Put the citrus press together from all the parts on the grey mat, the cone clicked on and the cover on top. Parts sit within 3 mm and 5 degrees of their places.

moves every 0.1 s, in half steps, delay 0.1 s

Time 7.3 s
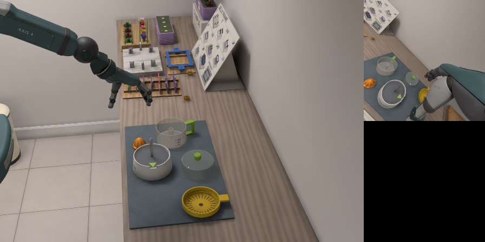C535 R451698561500600501598500520096t515488623i521606624m504606625e344609535

hold
B505500500
B517500500
B529500500
B532500500
B523500500
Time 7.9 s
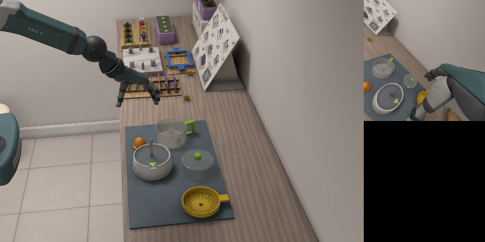C535 R462698563500600501598500520096t515488623i521606624m504606625e354609537

hold
hold
hold
hold
hold
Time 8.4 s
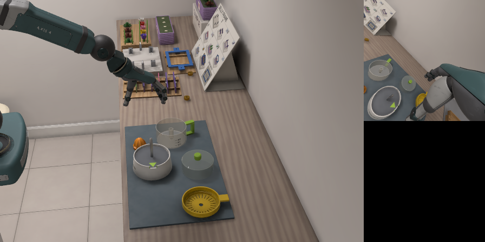C535 R463698563500600501598500520096t515488623i521606624m504606625e356609537

hold
hold
hold
hold
hold
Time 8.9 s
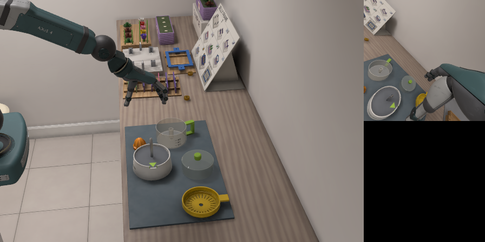C535 R463698563500600501598500520096t515488623i521606624m504606625e357609537

R509512517502496498500t500509501i500491501m500491500
R520526535501492494500t500512501i500488501m500488500
R534542557503490491500t500514501i500487500m500488500
R542552572502488489500t500512500i500489500m500488500
R546558584504486487500t500512500i500489500m500488500
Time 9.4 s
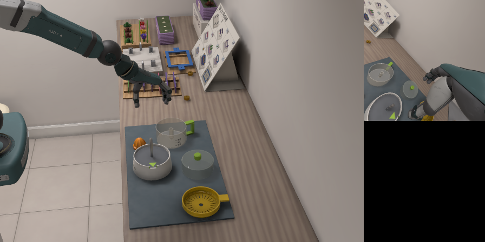C535 R470706575505600502596494527072t515503625i521590625m504592625e367612541

R549562591504484485500t500505500i500495500m500494500
R550566593506486485500t500505500i500496500m500495500
R550566593506486485500t500504500i500497500m500499500
R549566591506488485500t501516498i500489499m500495499
R550566593506488485500t500505500i500496500m500497500
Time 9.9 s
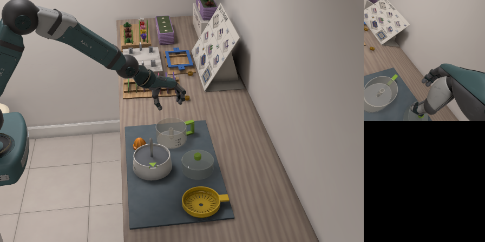C535 R483722597516598507591482538055t515512624i521582625m504584625e383620550

R552566595508488485500t500497500i500502500m500499500
R552566593508490485500
R549566591508490487500t500495500
R549566589508490487500
R546562582506492487500i500501500
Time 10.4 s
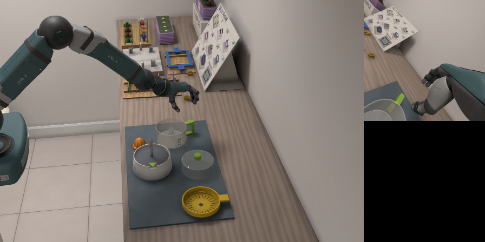C535 R499742624528595516583468546054t515512624i521581625m504582625e404643568

R540558572506494489500
R529546554507496491500
R518536536503496493500
R509518517501498496500
hold
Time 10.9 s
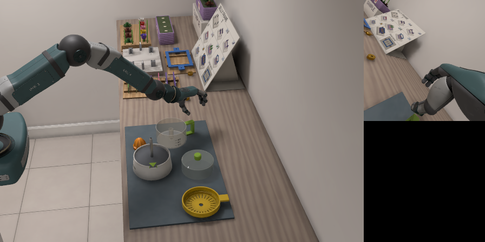C535 R506753637533592520579462548054t515512624i521582625m504582625e410658574

hold
hold
R502524498
R505544491500502500500
R514534471500506500500
R522510450500508500500
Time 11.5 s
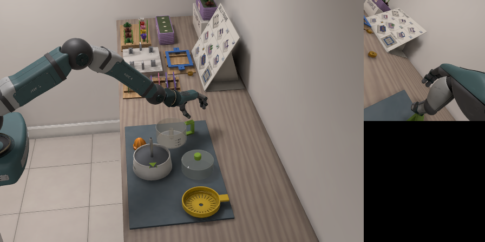C535 R506758637533592520579461548054t515512624i521582625m504582625e412662575

R520500436500510500500
R517500432500510500500
R509500434500510500500
R501500431500510500500
R491502431500508500500t498498500
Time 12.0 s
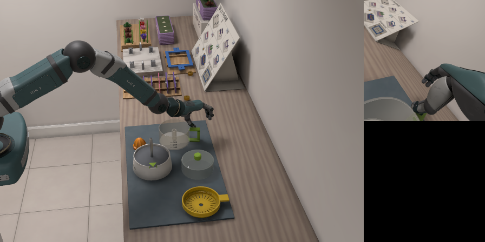C535 R511759620535592517583461540053t516513624i521582625m504582625e414660569

R483502432500508500500t498497500
R475502435500508500500t498496500
R468502438500506500500
R458502444498506500500t499495500
R452502451
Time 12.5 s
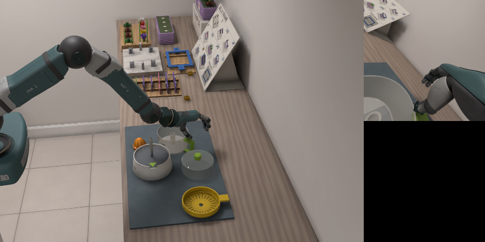C535 R505759601537592514586460533052t515514624i521582625m504582625e413650561

R453502461500504500500t499494500
R461500472
R475486486t500495500
R490472500498500502500
R483472517496496513500
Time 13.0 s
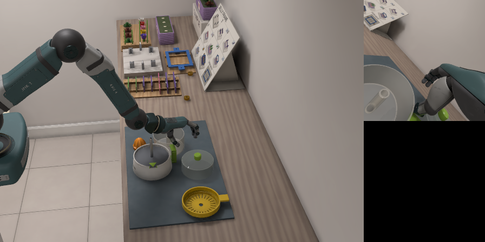C535 R495757593537592514587461531058t513509624i521582625m504582625e409644558

R467480532491492522500t502500500
R458492539488490528500
R456504542487490531500t501503500
R458510541488490528500
R462508541488490526500t500503500
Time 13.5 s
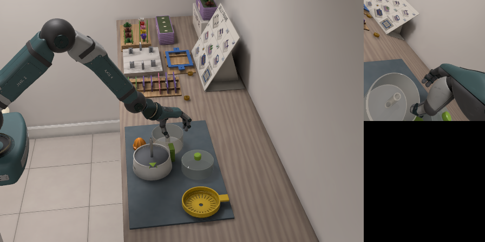C535 R486755601517598507590481540058t515509624i521582625m504582625e403638560

R467506532489492522500
R477504522494496515500
R488502512497498507500
hold
hold
